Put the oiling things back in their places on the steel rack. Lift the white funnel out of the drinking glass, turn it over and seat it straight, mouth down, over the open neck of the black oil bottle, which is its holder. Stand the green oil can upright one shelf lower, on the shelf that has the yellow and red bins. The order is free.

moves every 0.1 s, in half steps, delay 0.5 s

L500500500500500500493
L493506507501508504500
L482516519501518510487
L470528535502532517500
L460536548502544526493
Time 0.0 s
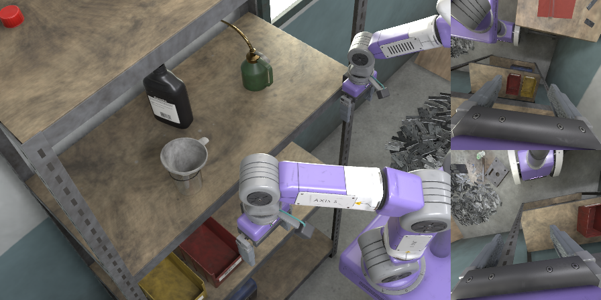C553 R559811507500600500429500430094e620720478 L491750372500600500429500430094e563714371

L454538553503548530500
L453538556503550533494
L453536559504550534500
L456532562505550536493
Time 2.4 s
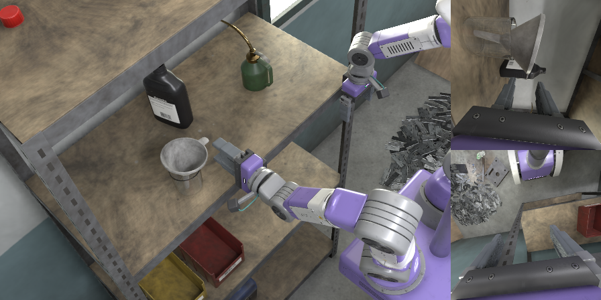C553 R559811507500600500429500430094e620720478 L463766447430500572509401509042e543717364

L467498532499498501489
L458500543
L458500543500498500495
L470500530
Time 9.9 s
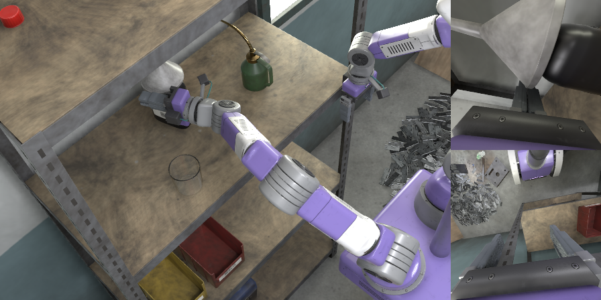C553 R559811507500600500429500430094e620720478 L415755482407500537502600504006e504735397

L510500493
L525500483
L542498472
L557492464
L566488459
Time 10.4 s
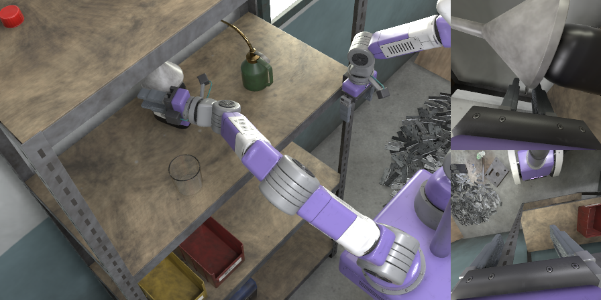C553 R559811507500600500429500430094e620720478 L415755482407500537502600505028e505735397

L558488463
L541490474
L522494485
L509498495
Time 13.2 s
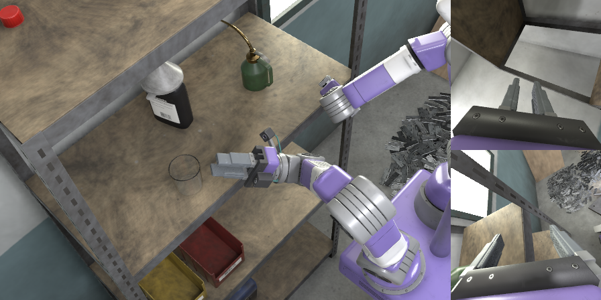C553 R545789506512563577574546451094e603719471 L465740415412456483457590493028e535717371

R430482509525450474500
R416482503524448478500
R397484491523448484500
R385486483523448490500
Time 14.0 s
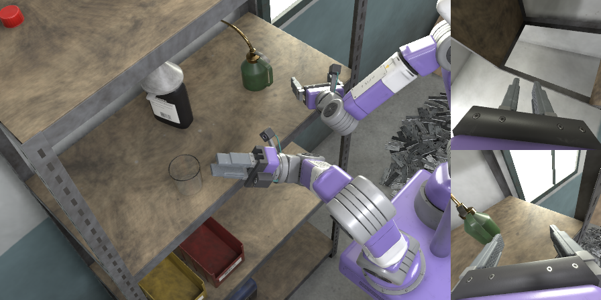C553 R518781512467532589594506533094e598721472 L465740415412456483457590493028e535717371

hold
R500500500500500500500
hold
R497500503
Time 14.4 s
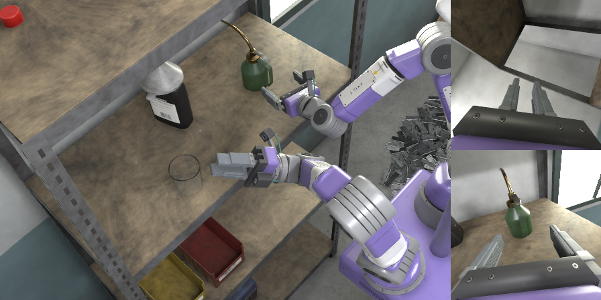C553 R501780508448524582584500554094e592723473 L465740415412456483457590493028e535717371

R487506515
R473514533
R456520556
R446522571
R450518567
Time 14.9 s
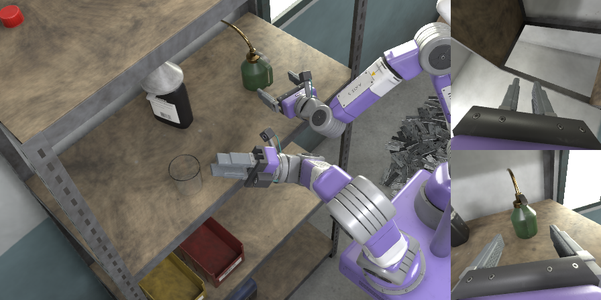C553 R501780508447524582584500554094e592723473 L465740415412456483457590493028e535717371

R461510555
R476504536
R486502521
hold
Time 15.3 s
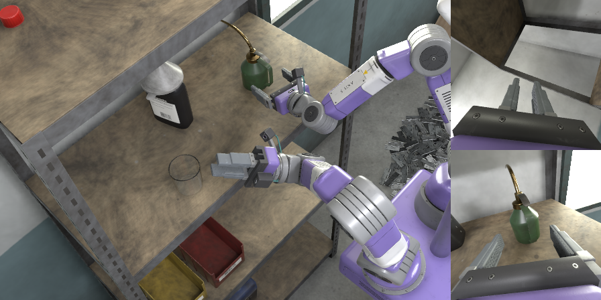C553 R492783520448524582584500554094e585728477 L465740415412456483457590493028e535717371

hold
hold
R500498500500500500460
R500498500500500500460
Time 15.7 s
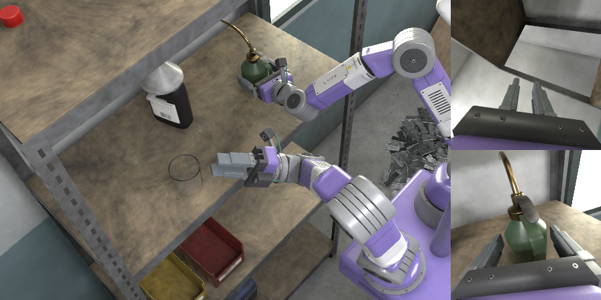C553 R486785528448524582584500554094e581732480 L465740416412456483457590493028e535717371

R500500500500500500460
hold
R500500500500500500460
R499500499500500500460
R499500499500500500490
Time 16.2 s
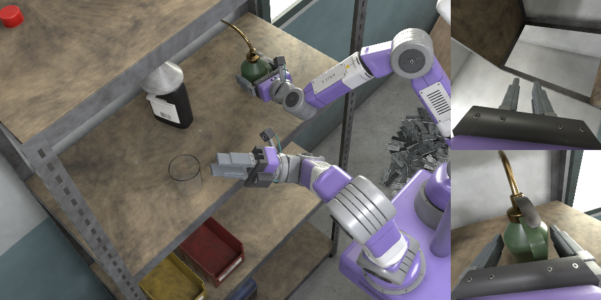C553 R486785529448524582584500554094e581732480 L465740415412456483457590493028e535717371

R500500500500500500490
R500500500500500500490
hold
hold
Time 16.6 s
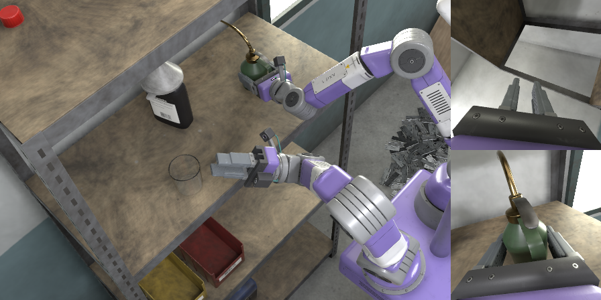C553 R486785529448524582584500554076e581732480 L465740416412456483457590493028e535717371

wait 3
R500492500
R500484497
R505464490
R509452483
R514456479
R514470482
R508484490
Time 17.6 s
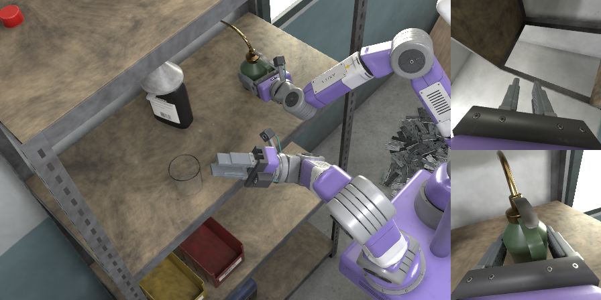C553 R486784529448524582584500554076e581732480 L465740416412456483457590493028e535717371

hold
hold
hold
R525494486500504500500
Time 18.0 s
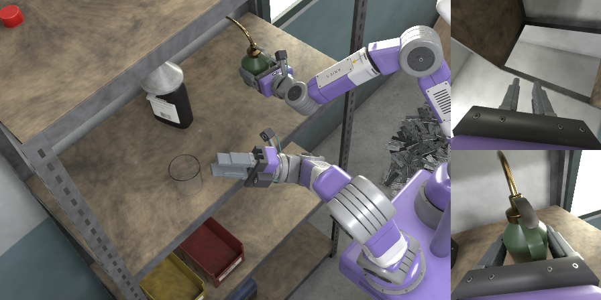C553 R488776525448524582584500554076e586728477 L465740415412456483457590493028e535717371

R552492471500508500500
R580488454501512501500
R600488444501518501500
R609492439500522500500
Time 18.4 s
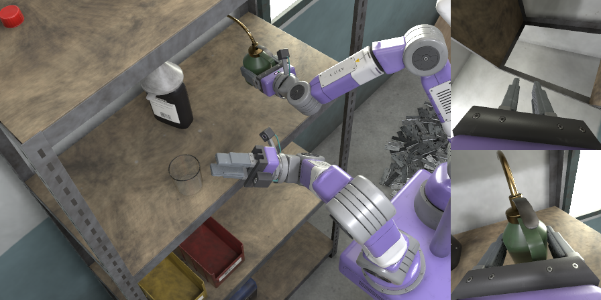C553 R488775524448524582584500554076e586727477 L465740416412456483457590493028e535717371

R612498439500526500500
R613504440500528500500
R613510440500532500500
R615518442500536500500
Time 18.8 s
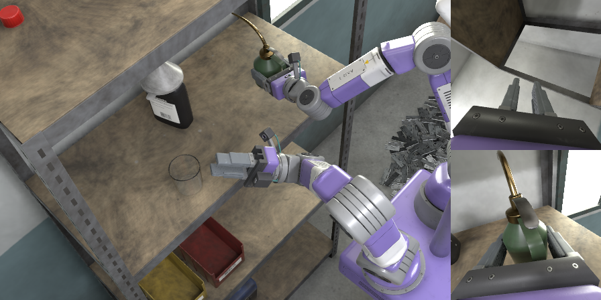C553 R501774517453524585588500548076e595722472 L465740416412456483457590493028e535717371

R614526444500538500500
R613538446501544499500
R611550447501548499500
R606562450500552500500
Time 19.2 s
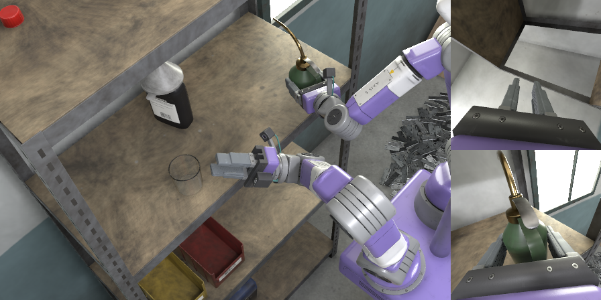C553 R529774502473524593596500528076e603717466 L465740416412456483457590493028e535717371

R597570455500554500500
R578564467500548497500e432524476
R553550478500536497500
R527528489500520500500
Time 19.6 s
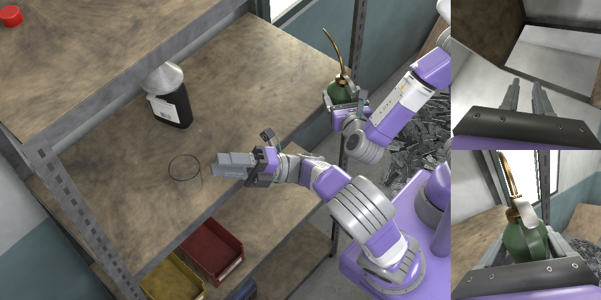C553 R551781491499524597600500501076e599717461 L465740416412456483457590493028e535717371

R510510496500508500500
hold
hold
R499500499
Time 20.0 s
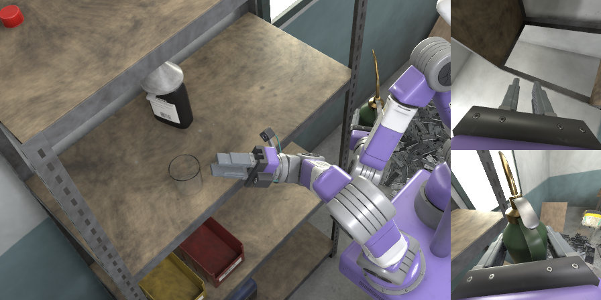C553 R570796482535524590593500464076e585722457 L465740415412456483457590493028e535717371

R499508499e500508497 L500508500e500510500
R500522500e501524499 L500524500e500524500
R500536500e500538500 L500540500e499538501
R500548500e494546500 L499550499e496544504
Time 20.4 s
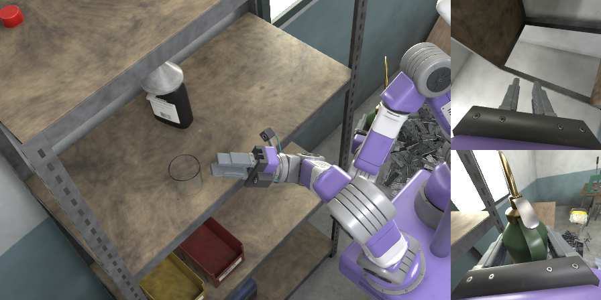C553 R571797482538524589592500461076e584722457 L465740415412456483457590493028e535717371

R500552500e492548500 L500552500e493544504
R500546500e496544498 L500546500e497542503
R500538500e501540499 L500540500e500540500
R501536499e503538500 L501538499e501540499
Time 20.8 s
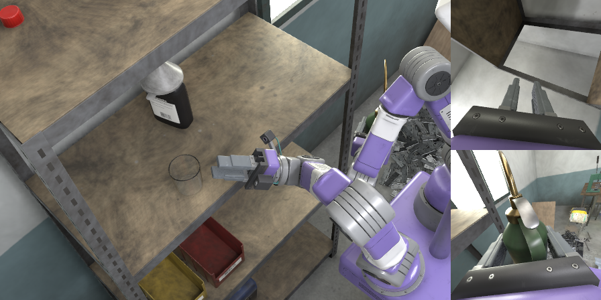C553 R571804482538524589592500461076e583727457 L465746416412456483457590493028e534722371

R501536499e503538500 L501536499e503540497
R500528500e510536502 L500528500e509538495
R500514500e510522502 L500514500e510526493
hold
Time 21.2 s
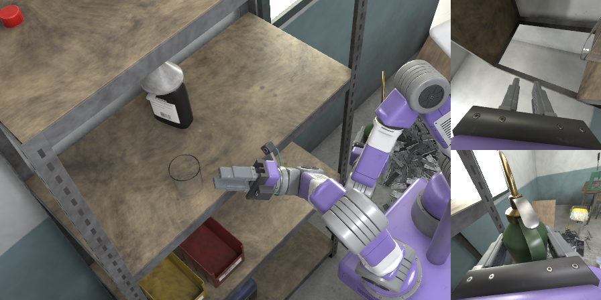C553 R571813482538524589592500461076e582737456 L465755416412456483457590493028e533732372

hold
hold
hold
R486522502
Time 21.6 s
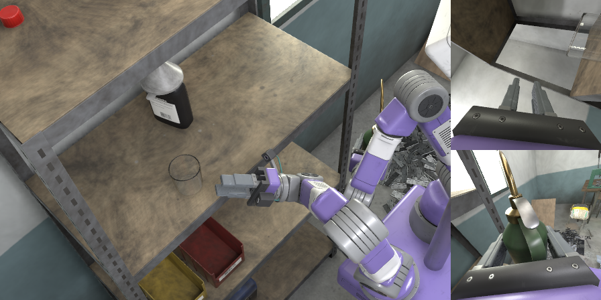C553 R571819482538524589592500461076e584744457 L465761416412456483457590493028e535739371

R470548506
R454576509501498499500 L497502500
R443596511500496500500
R440606514500496500500
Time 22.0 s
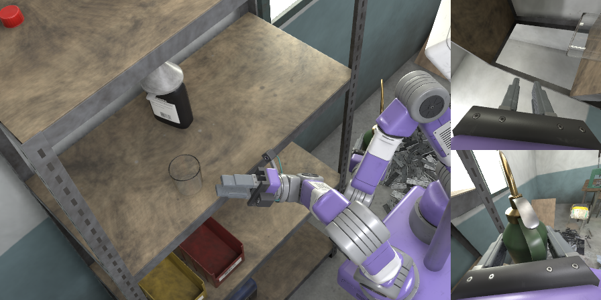C553 R571819482538524589592500461076e584744457 L465761416412456483457590493028e535739371

R440606517500494500500
R440604520499492501500
R438604521499490501500
R438604524500488500500
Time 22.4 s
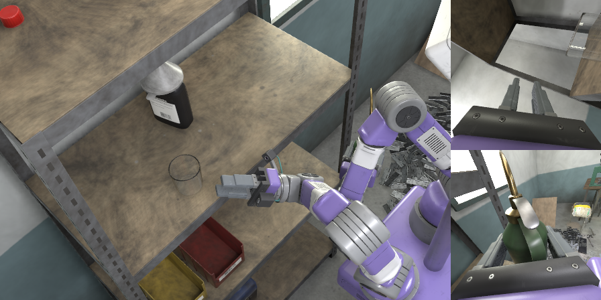C553 R562835484538524590592500461076e567755456 L465761415412456483457590493028e535739371

R438604527500484500500
R436604531499480501500
R437602535499476501500
R438598545500468500500
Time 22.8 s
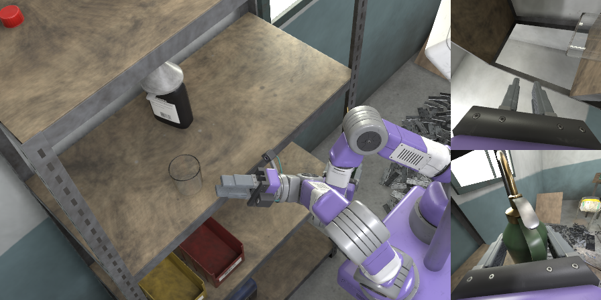C553 R547861489532524592594500467076e551775455 L465761416412456483457590493028e535739371

R439594555500460500500
R442588567500450500500e491576511
R446584571500444500500e496574520
R451588569500446500500
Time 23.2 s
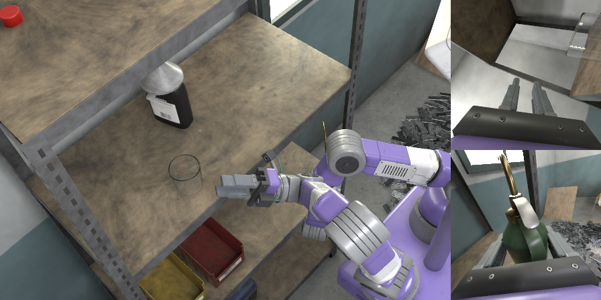C553 R534884496518524595598500482076e542796453 L465761415412456483457590493028e535739371

R458590560499456501500
R471576543499472501500
R483554526500486500500
R492526512500494500500
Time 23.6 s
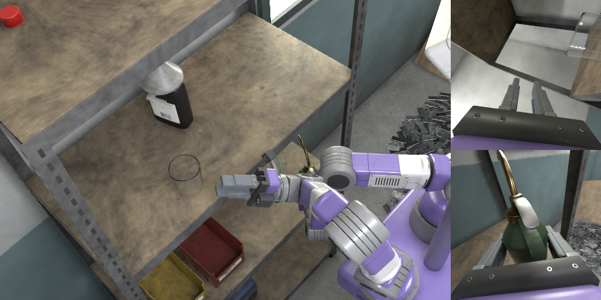C553 R523901509486523596599500514076e540813455 L465761415412456483457590493028e535739371

R497504503
hold
hold
hold
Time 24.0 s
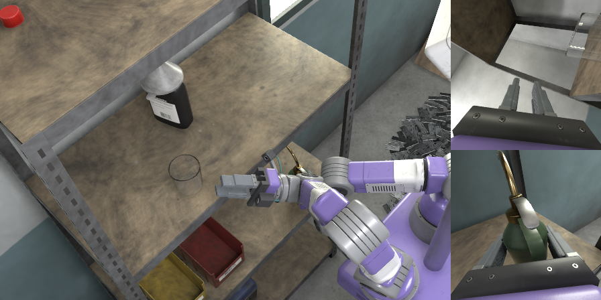C553 R516919519465524590593500536076e541830459 L465761416412456483457590493028e535739371

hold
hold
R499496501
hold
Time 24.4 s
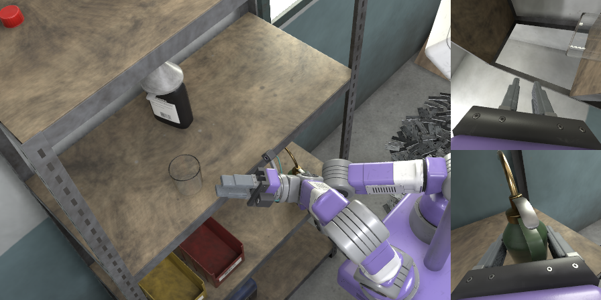C553 R516919519464524590593500537076e542831459 L465761416412456483457590493028e535739371

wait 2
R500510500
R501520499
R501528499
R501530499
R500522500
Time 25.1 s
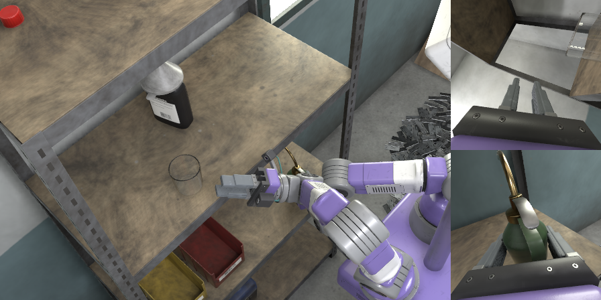C553 R516919519464524590593500537076e542830459 L465761416412456483457590493028e535739371

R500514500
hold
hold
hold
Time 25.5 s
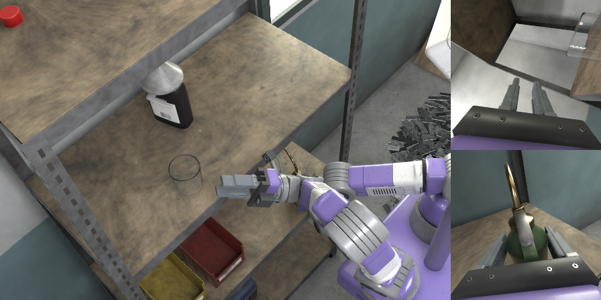C553 R516924519464524590593500537076e543836459 L465761415412456483457590493028e535739371

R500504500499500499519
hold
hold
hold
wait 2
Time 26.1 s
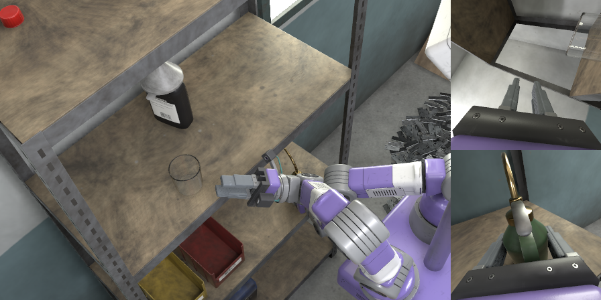C553 R516926519464524590593500537076e543838459 L465761415412456483457590493028e535739371

R503498492
R508498482
R516496458
R527494432
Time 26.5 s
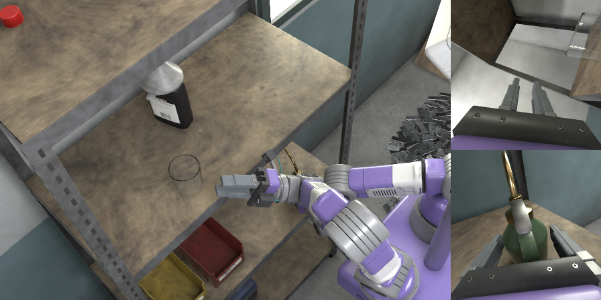C553 R516926520465524590593500537094e543838459 L465761416412456483457590493028e535739371

R534490412
R537486407e494490457
R534484415e495490464
R526486436
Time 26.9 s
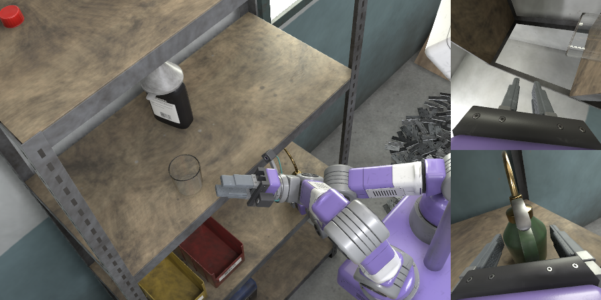C553 R517926517465525590593500537094e543837457 L465761416412456483457590493028e535739371

R516490461
R505494485
hold
hold
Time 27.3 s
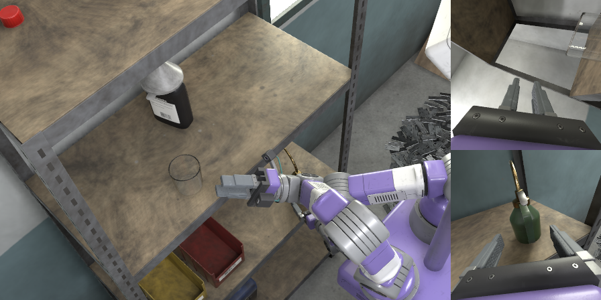C553 R525923497464525590593500537094e541834447 L465761415412456483457590493028e535739371

hold
hold
hold
R501502501
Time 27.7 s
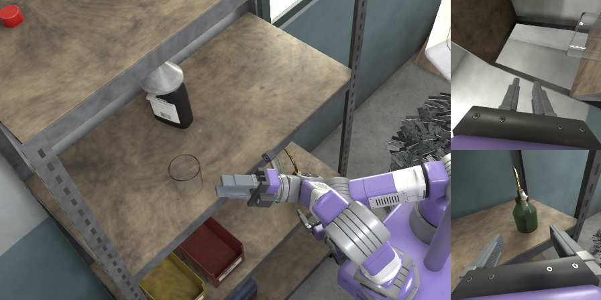C553 R527922490464525590593500537094e541833445 L465761415412456483457590493028e535739371

hold
hold
hold
hold
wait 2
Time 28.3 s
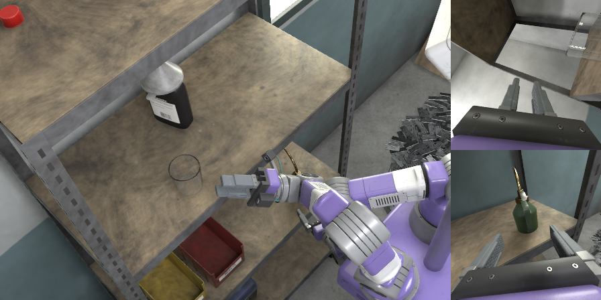C553 R527922490465524590593500537094e541833445 L465761415412456483457590493028e535739371

hold
hold
hold
hold
